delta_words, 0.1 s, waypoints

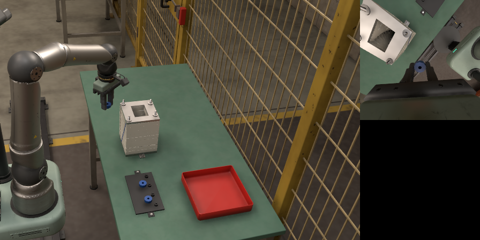R -186 1036 1408, 0 100 0, -51 0 -86, 29. Base. Camera 1281, 6 61 79, 100 -10 0

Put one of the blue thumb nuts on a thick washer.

R right 31 up 4 near 5 ccw 17 close 29 B500501500
